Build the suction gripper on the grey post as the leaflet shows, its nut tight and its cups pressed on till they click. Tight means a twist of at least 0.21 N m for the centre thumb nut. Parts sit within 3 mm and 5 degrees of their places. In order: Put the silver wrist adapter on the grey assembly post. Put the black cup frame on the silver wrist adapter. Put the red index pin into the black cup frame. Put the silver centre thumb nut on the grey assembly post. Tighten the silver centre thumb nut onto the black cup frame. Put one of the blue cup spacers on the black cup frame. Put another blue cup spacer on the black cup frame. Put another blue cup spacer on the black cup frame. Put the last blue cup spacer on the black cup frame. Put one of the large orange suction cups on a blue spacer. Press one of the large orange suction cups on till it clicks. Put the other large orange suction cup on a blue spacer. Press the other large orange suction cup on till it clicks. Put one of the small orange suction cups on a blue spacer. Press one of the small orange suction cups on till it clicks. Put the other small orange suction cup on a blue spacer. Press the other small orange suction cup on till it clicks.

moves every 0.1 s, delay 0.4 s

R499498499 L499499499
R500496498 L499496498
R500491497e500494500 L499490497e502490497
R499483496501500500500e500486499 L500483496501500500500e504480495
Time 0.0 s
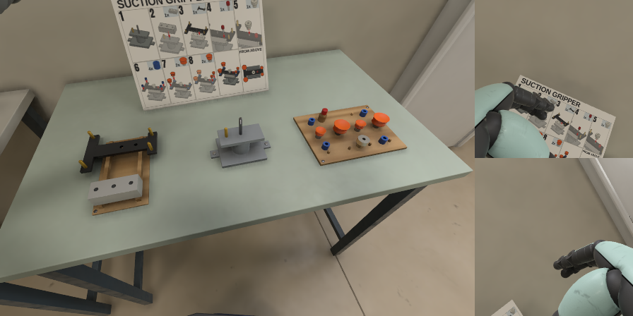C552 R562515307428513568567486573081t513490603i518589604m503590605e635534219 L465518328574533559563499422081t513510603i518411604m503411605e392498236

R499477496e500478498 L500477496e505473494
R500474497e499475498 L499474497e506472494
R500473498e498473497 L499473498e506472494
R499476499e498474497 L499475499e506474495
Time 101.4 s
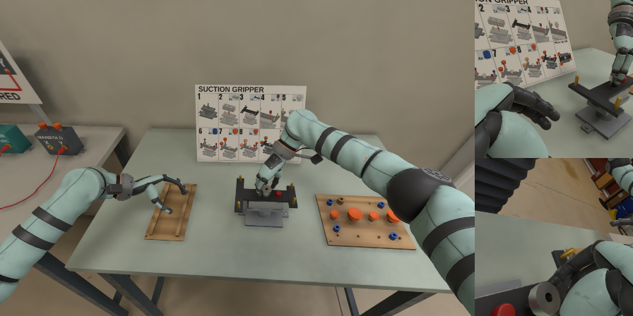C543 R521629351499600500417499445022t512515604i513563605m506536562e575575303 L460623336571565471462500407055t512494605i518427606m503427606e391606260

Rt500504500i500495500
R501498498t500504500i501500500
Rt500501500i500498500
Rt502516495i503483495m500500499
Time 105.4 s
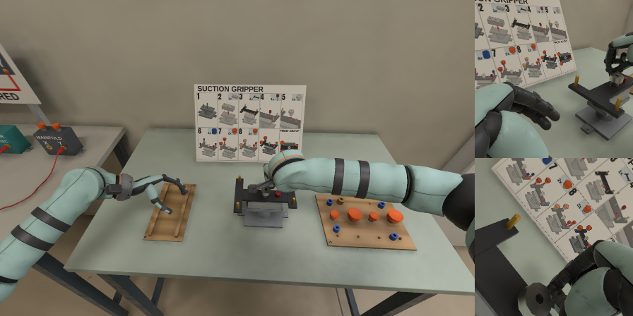C544 R522629351501600501492499600000t508547594i514549603m506538552e592572297 L460622335571565471462500407055t512494605i518427606m503427606e390606259

Rt504454509i500511501m500499507
Rt506448508i500507501m500499507
Rt509444506i500504501m500499506
Rt514442504m499500504
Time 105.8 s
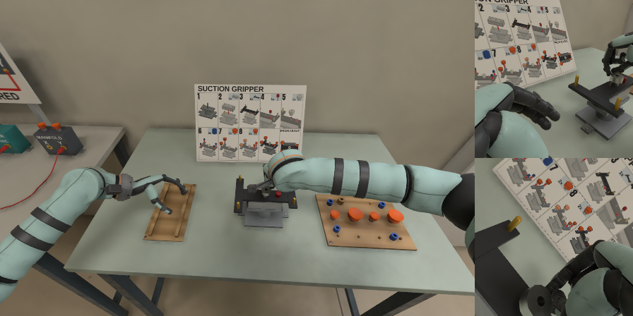C544 R522629351501600501492499600000t507545594i513555604m506538553e592572297 L460622335571565471462500407055t512494605i518427606m503427606e390606259

Rt517442501
Rt519442500
Rt520443499
Rt518444499
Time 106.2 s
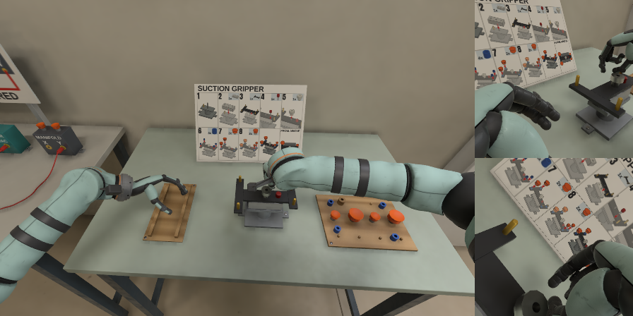C544 R522628352501600502491498600000t506539598i513565605m506536560e592571296 L460623334571565471462500407055t512494605i518427606m503427606e390606257

hold
R498496495501500500500t516450500i500496500
hold
Rt515457498
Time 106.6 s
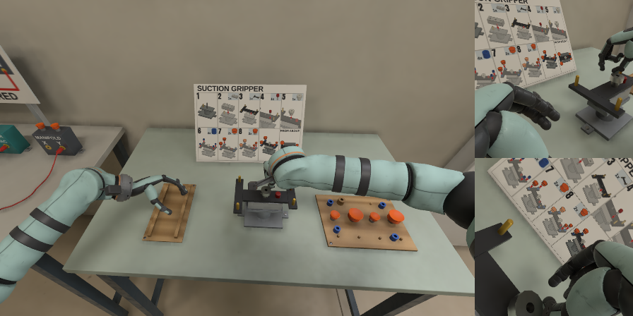C544 R522627352501600503491498600001t510538601i513566605m505537562e592571296 L460623334571565471462500407055t512494605i518427606m503427606e389606257

Rt511461498
Rt510462499
R494498489t509463499
R494498490t508464499
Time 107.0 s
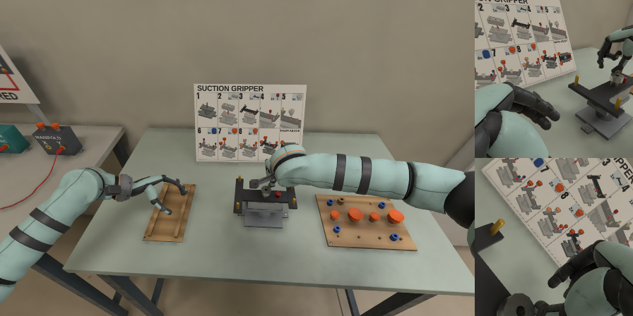C544 R524627354502600505492495600007t513531604i513563605m505537562e592571296 L460622334571565471462500407055t512494605i518427606m503427606e390606257

R494498490
R495498491t505466500
hold
R496498492t503468500
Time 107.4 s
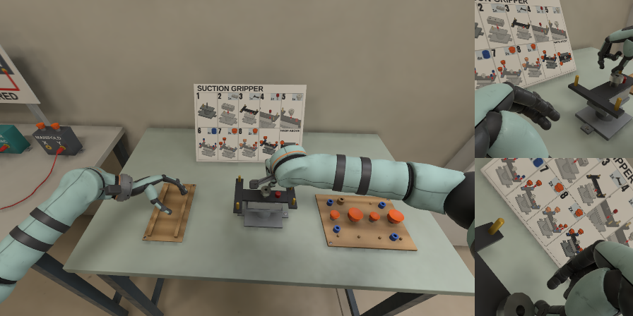C544 R524627355502600505492495600007t514530603i513562605m505537562e592571296 L460622334571565471462500407055t512494605i518427606m503427606e390606258

R496498493t502469500
hold
R497498493t502472500
R498498493t502480502i500498500
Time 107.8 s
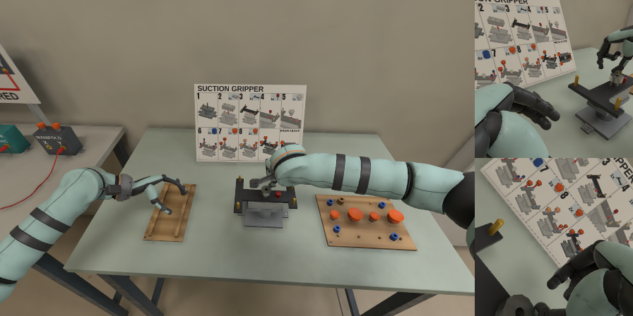C544 R524627355501600505492495600008t513528602i513562605m505537562e592571297 L460622335571565471462500407055t512494605i518427606m503427606e390606258

R499497495t501491503i500496500
R501496497
R502494499t501494503
R502492500t502494501i500499500
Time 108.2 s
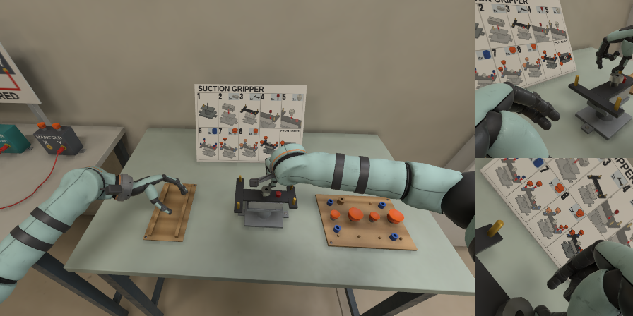C544 R524627356501600504492496600011t512526601i513562605m505537562e592572297 L460622335571565471462500407055t512494605i518427606m503427606e390606258

R501491501t501496500i500501500
R500491501499500500500t500495500i500504500
Rt499495500i499507500
R501497498
